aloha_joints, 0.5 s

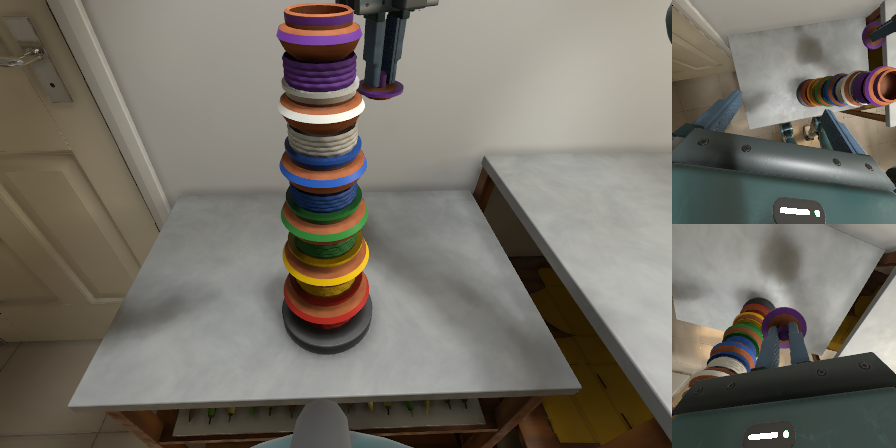R joints 117 10 -95 52 -69 104 -166, 551 -75 354, 3 2 -100, 50 -87 0, 15. L joints 132 45 -81 94 111 -104 34, 428 191 476, 39 -16 -91, -38 -92 0, 110. Torso joints 257. Base. Camera 113 -3 492, 74 -3 -67, -4 -100 0
[2.296, 0.784, -1.406, 1.636, 1.939, -1.809, 0.592, 1.00, 2.046, 0.179, -1.659, 0.914, -1.203, 1.815, -2.897, 0.13, 0.257, 0.000, 0.000, 0.000]

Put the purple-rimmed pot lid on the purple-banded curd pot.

[2.293, 0.785, -1.407, 1.639, 1.936, -1.806, 0.593, 1.00, 2.243, 0.079, -1.642, 0.749, -1.084, 2.002, -2.901, 0.00, 0.257, 0.000, 0.000, 0.000]
